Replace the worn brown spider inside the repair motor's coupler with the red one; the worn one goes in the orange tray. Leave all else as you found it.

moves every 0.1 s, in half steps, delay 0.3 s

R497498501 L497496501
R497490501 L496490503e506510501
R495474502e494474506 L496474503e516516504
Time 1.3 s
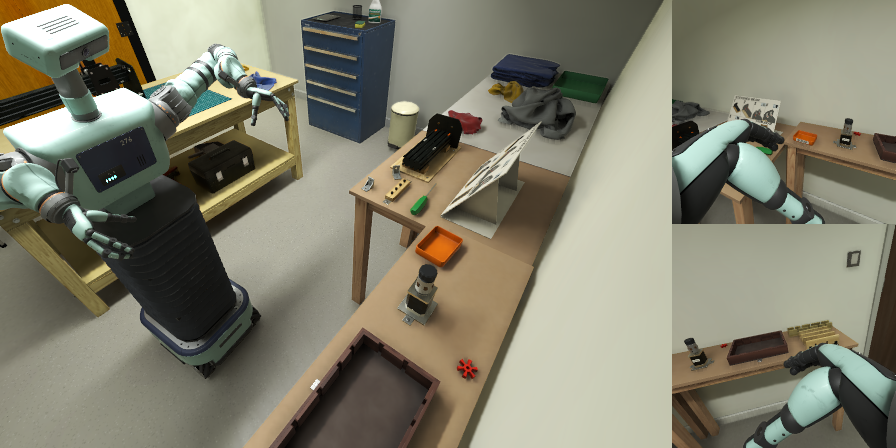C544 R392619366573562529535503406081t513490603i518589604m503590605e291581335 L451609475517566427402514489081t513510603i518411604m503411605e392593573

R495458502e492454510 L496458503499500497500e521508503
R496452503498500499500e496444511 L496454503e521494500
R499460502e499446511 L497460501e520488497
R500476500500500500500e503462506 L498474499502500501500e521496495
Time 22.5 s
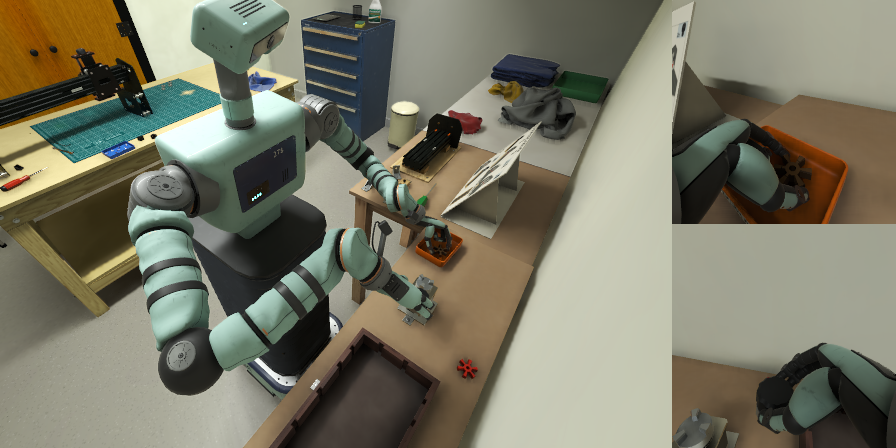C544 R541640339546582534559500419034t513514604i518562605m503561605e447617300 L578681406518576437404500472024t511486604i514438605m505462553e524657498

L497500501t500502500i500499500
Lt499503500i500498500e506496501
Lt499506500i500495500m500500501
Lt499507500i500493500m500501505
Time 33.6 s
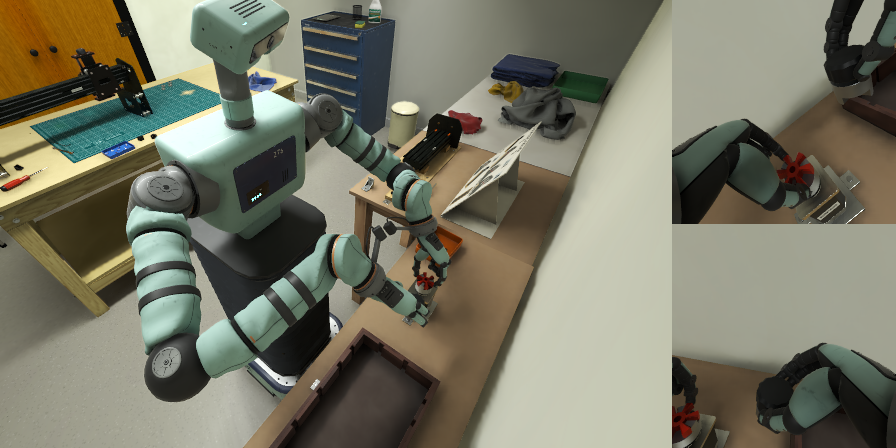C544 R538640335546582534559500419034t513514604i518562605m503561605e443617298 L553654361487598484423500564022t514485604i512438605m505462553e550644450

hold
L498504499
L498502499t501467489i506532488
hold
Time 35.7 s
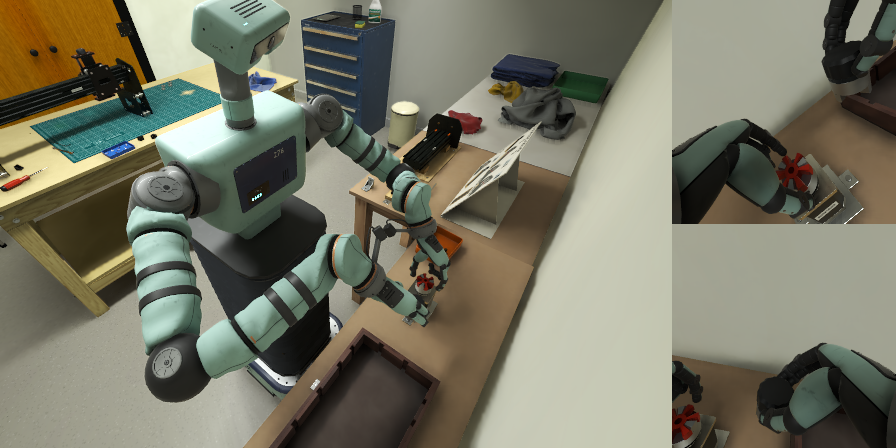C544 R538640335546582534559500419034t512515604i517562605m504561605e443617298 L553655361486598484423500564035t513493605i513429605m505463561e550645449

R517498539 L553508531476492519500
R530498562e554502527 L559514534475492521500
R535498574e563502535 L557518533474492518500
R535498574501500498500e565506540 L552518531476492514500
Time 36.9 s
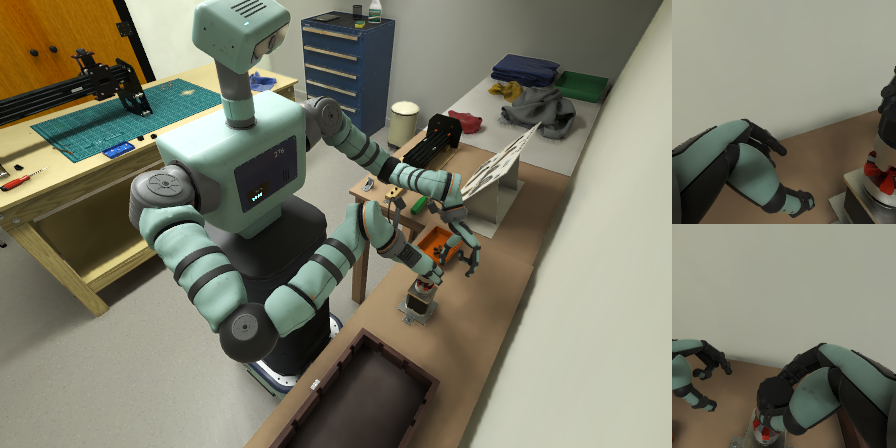C544 R552643360547582534559500419034t512515604i517562605m504561605e465620312 L574658372468582452417500556034t513493605i513429605m505463562e544651470

hold
Rt504525493i500483495
L496496500
R496496498
L496496500
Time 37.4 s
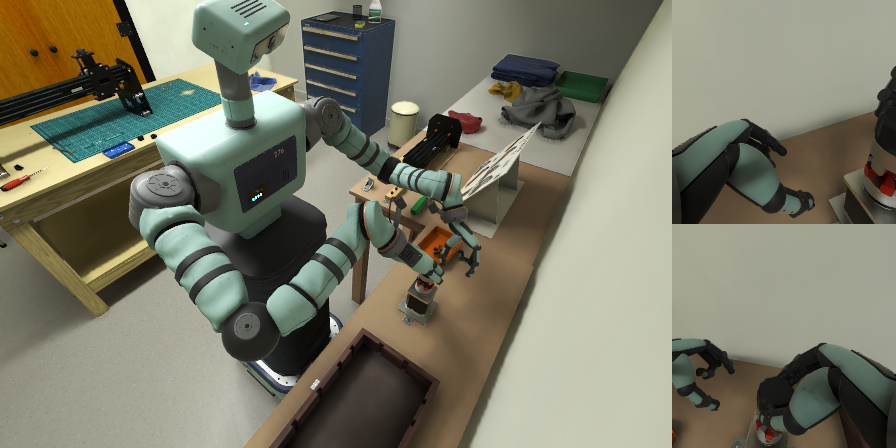C544 R552643360547582534559500419034t512515604i517562605m504561605e465620312 L574658371468582452417500556034t513493605i513429605m505463562e544651469

hold
R496496500
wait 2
R496498500500496500500t501525494m500492498
R496500498497494501500
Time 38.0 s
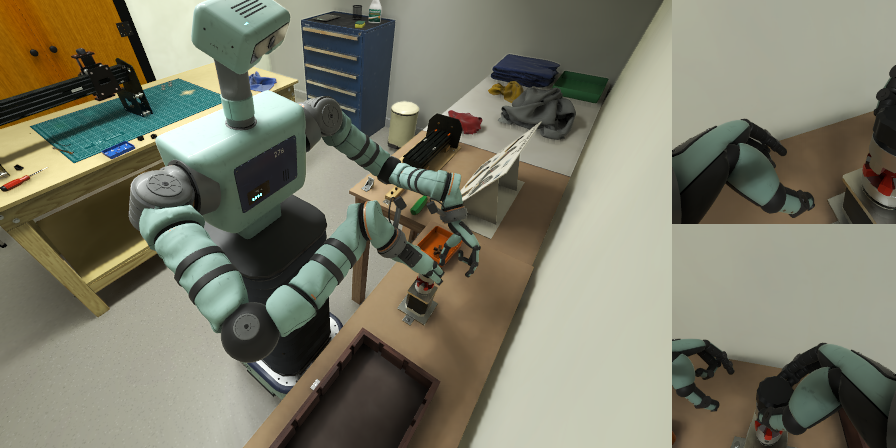C544 R552643360547582534559500419034t514515604i517562605m504561605e465620312 L574657371468582452417500556034t513493605i513429605m505463562e544651469

R496502498497494501500
R497504501497492501500
R497506501
R497504501
R496504500
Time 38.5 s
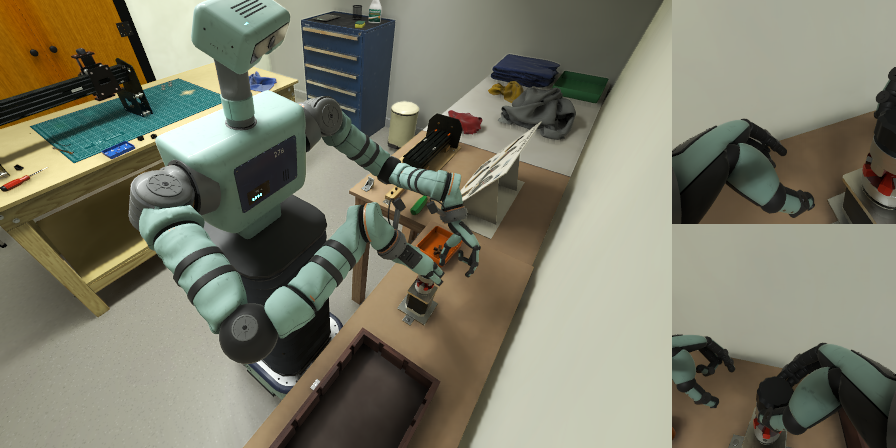C544 R552644360545582535562499421034t513515605i517561605m504561605e464620312 L574657371468582452417500556034t513493605i513429605m505463562e544651469

R496504498
R498504499
hold
hold
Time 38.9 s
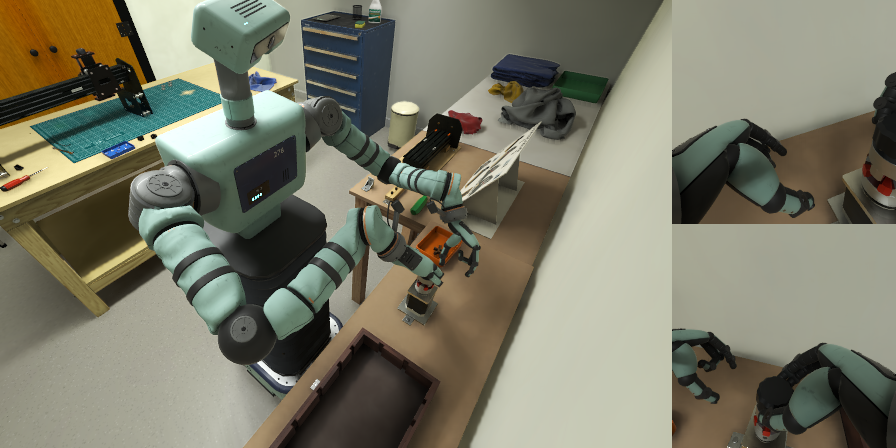C544 R552645360544583535564499423034t513515605i517561605m504561605e464620311 L574657371468582452417500556034t513493605i513429605m505463562e544651469

Rt500520495i500488497m500494498
Rt500507499i500496499m500498499
Rt500499500i500501500m500501500
Rt500499500i500501500m500501500
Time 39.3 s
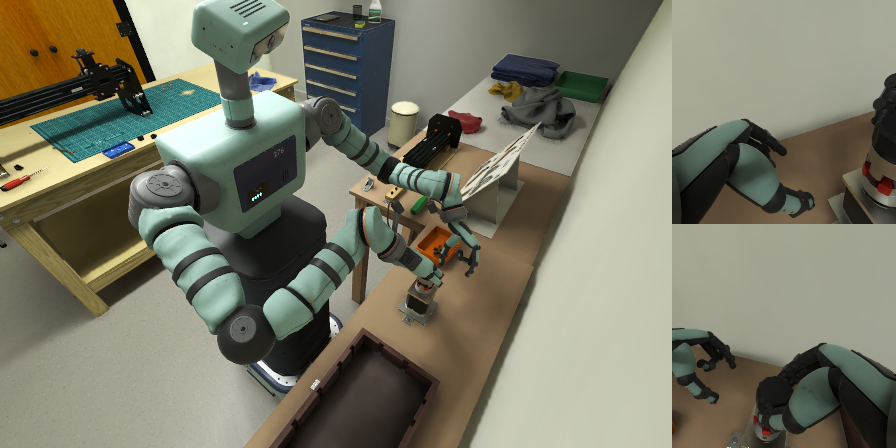C544 R552645360544583535564499423034t514515605i517561605m504561605e463621311 L574657371468582452417500556034t513493605i513429605m505463562e544651469

Rt500498500i500502500m500502500
Rt499498500i500502500m500503500
Rt499495500i500506500m500506500
Rt499492499i500509500m500509500
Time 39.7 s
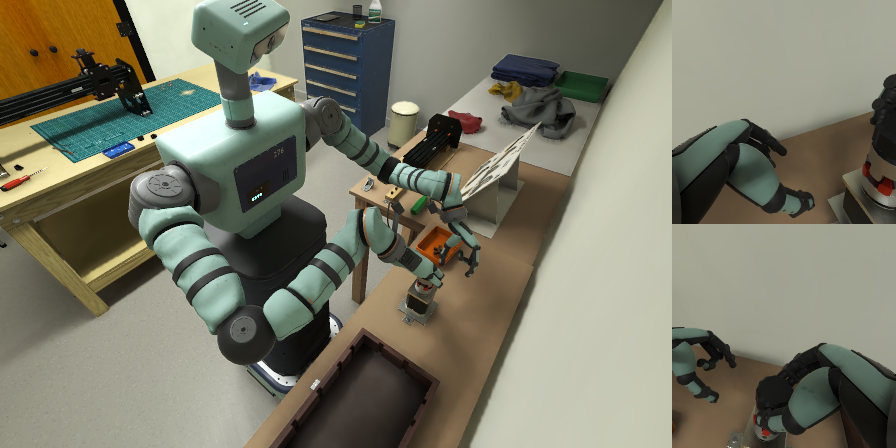C544 R552646359544583535564499423038t515512605i517563605m504562605e463621311 L574657371468582452417500556034t513493605i513429605m505463562e544651469

Rt499495499i500507500
Rt499498500m500505500
R497494501
R497484501
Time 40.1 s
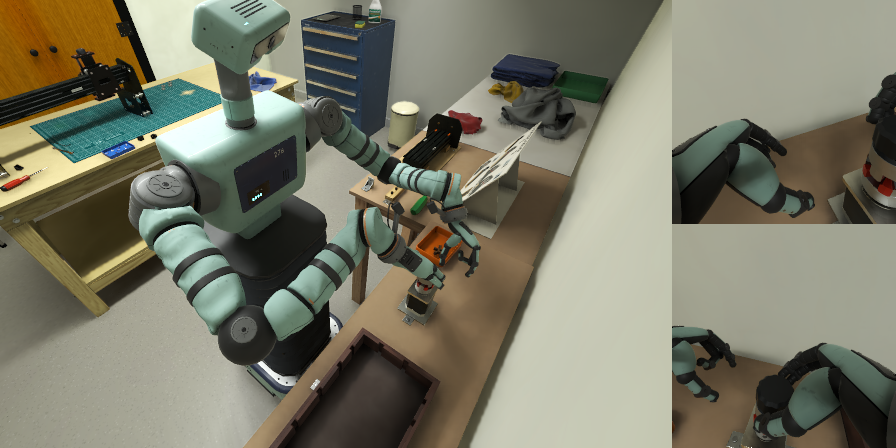C544 R552646360544583535564499423050t514507604i517570605m504569605e463621312 L574657371468582452417500556034t513493605i513429605m505463562e544651469

R496474500
R494462503
R492456510
R487468525
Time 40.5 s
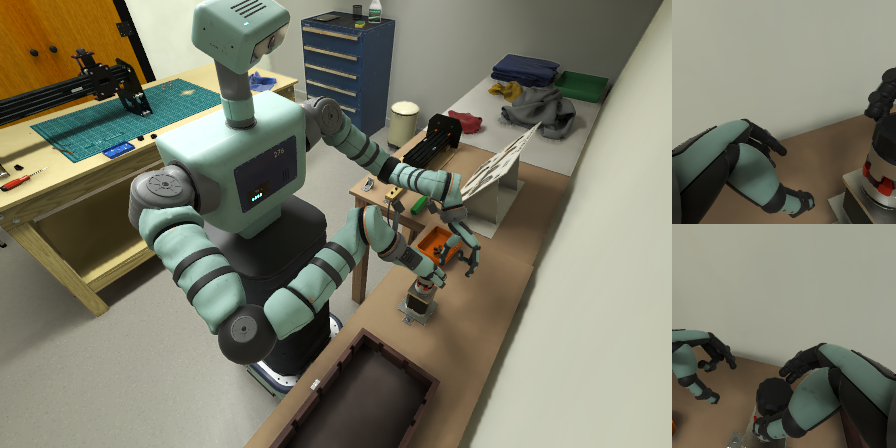C544 R552644360544583535564499423054t513506605i517572605m503572605e464620312 L574657371468582452417500556034t513493605i513429605m505463562e544651469

R482486538
R484500534
R488508521e506502506
R492516510
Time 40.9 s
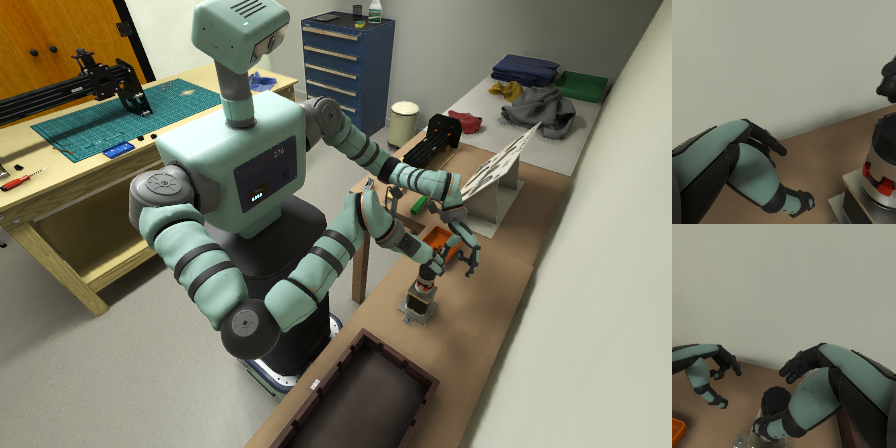C544 R550637363544583535564499423054t513506605i517572605m503572605e466617312 L574657371468582452417500556034t513493605i513429605m505463562e544651469

R495518502
R496520500
R497526501
R500528500
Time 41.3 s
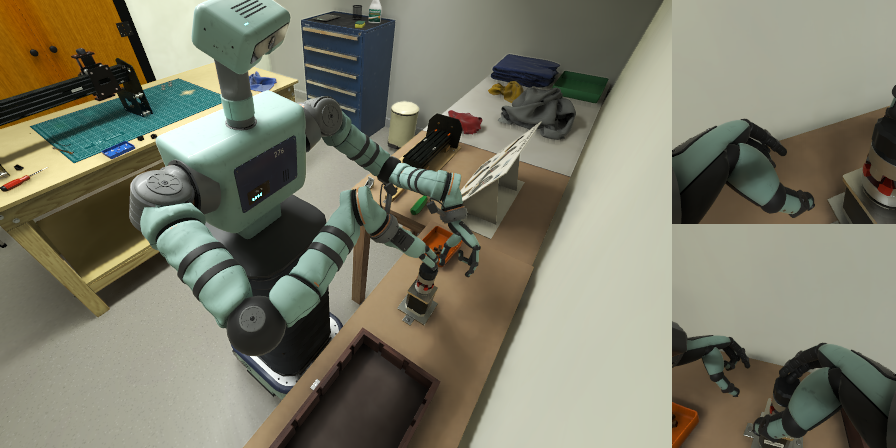C544 R548639367544583535564498423054t513506605i517572605m504573605e467617314 L574657371468582452417500556034t513493605i513429605m505463562e544651469

R500530500m496499502
Rm495499503
R502522501m494498504
hold
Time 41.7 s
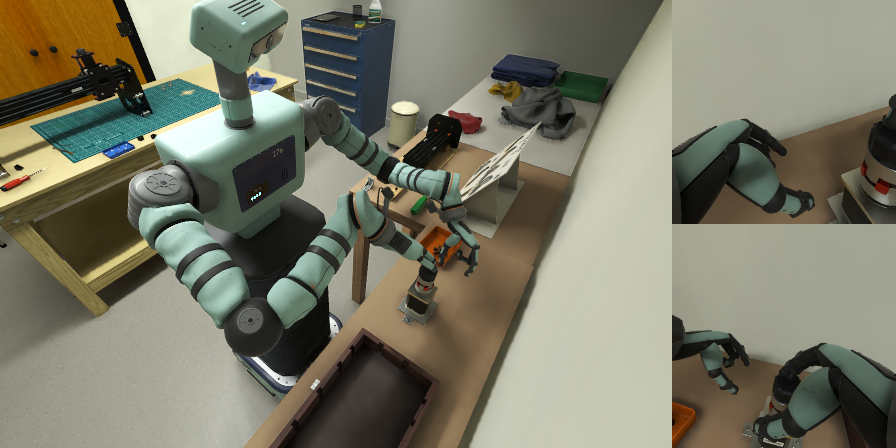C544 R548642367546582534564496423054t513506605i517572605m507573603e467619314 L573657372468582452417500556034t513493605i513429605m505463562e544651469

Rm493498504
hold
Rm493499504
Rm493498504
R500512500m493498503 L501492503
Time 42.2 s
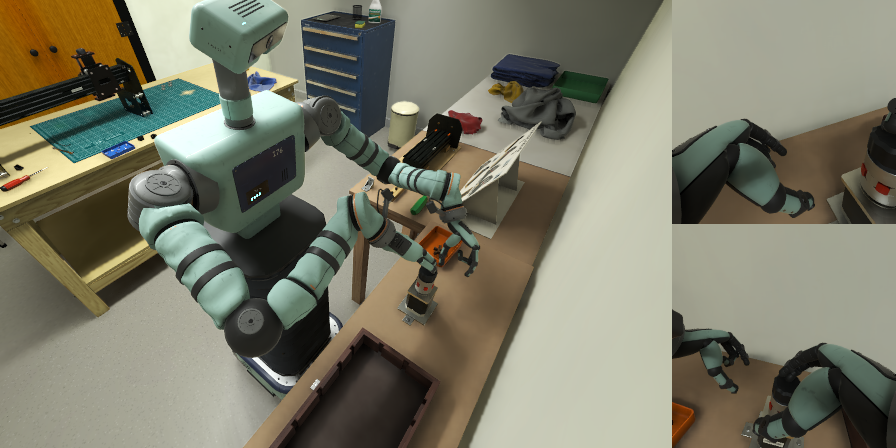C544 R548642367546582533563495423054t513506605i517572605m506573604e466620314 L573657371468582452417500556034t513493605i513429605m505463562e544651469

R498502499 L501484510
R493484492m493499502 L502474522
R484466480m494499501 L501464532e505488523
R467454464504504502500m498500500 L497458535
R452452451503506499500m503501498 L495460534500500500500
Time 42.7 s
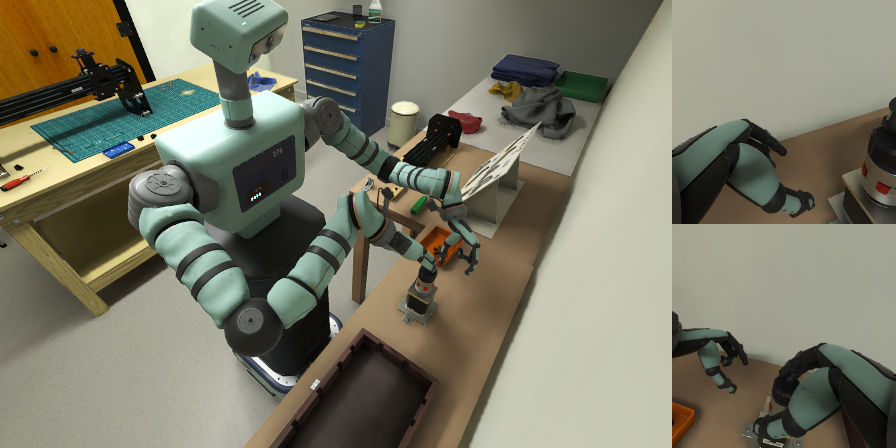C544 R548641367546582534564496423054t513506605i517572605m504572606e467619314 L573656373468582452417500556034t513493605i513429605m505463562e545651470

R447458443503504499500 L495470527
R449464443502504501500m504501498 L496480516
R461474454502504501500e455476469 L499490506
R475482470
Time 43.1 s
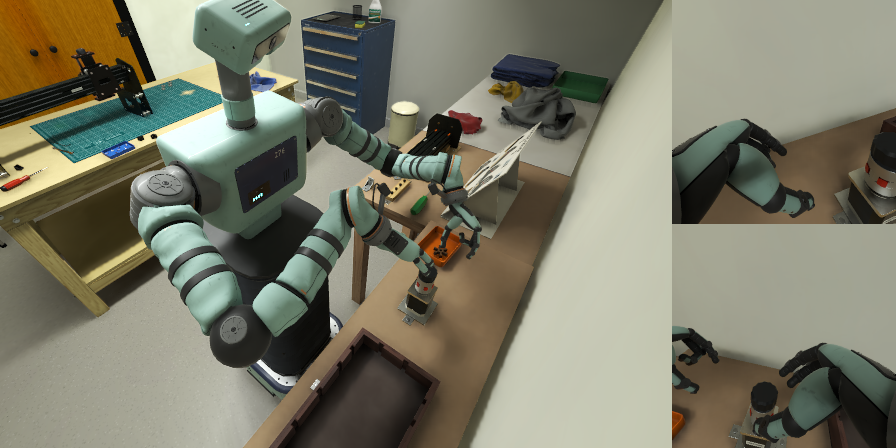C544 R542633360545582534562499421053t513506605i517572605m499571607e461615307 L574648380468582452417500555034t513493605i513429605m505463562e546647476

R487490486500502500500
hold
hold
L497496501
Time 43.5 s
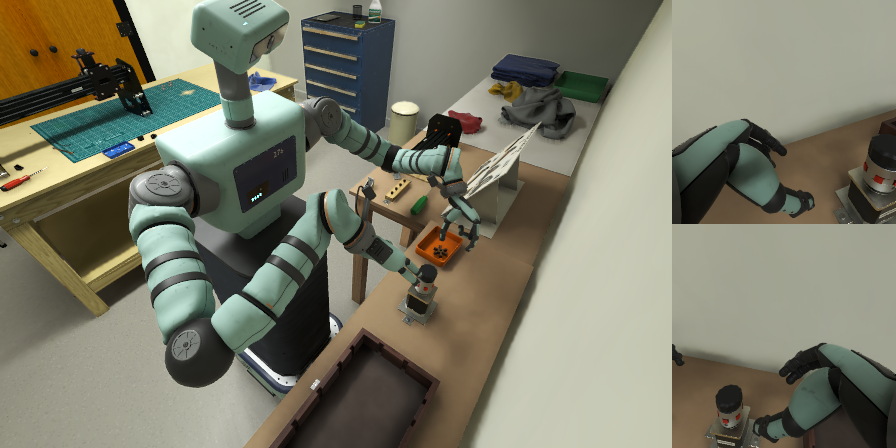C544 R534628350546582534560500420054t513506605i517572605m503572605e451610300 L574646382468582452417500556034t513493605i513429605m505463562e547646478

hold
hold
hold
hold
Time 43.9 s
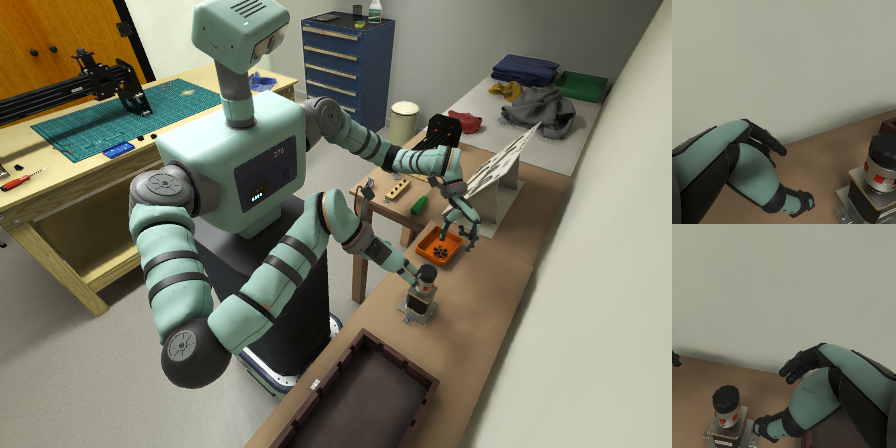C544 R534628350546582534560500420054t513506605i517572605m503572605e451610300 L574646382468582452417500556034t513493605i513429605m505463562e547646478

hold
hold
hold
hold
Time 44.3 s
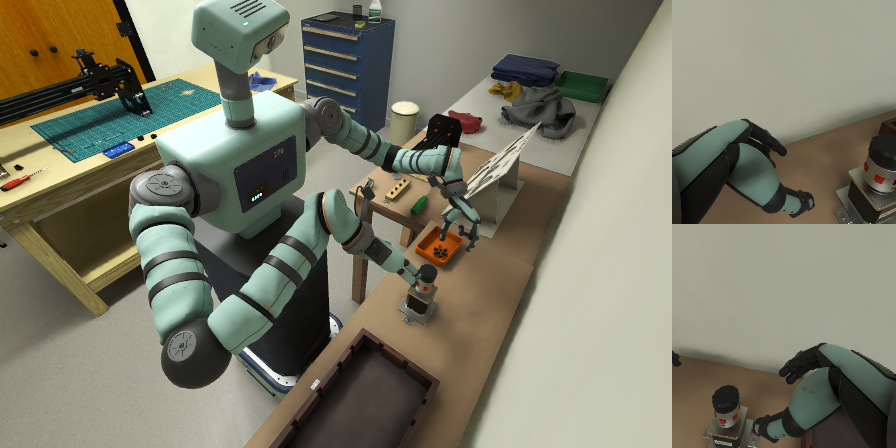C544 R534628349546582534560500420054t513506605i517572605m503572605e451610300 L574646382468582452417500556034t513493605i513429605m505463562e547646478

hold
hold
hold
hold
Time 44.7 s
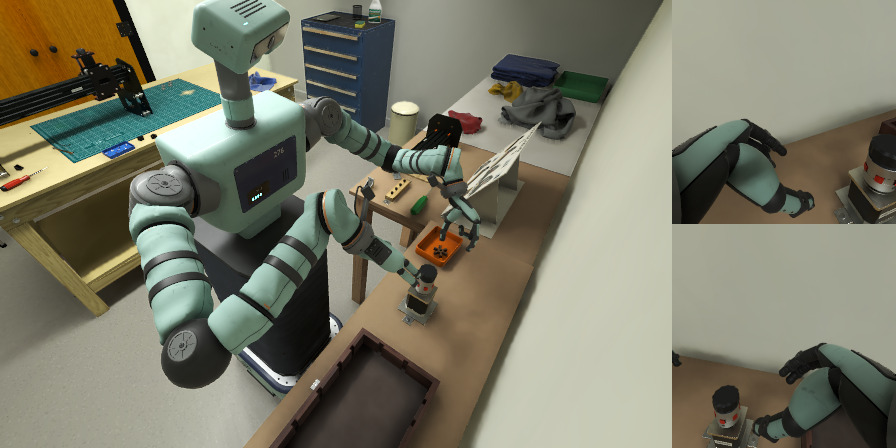C544 R534628349546582534560500420054t513506605i517572605m503572605e451610300 L574646382468582452417500556034t513493605i513429605m505463562e547646478

done
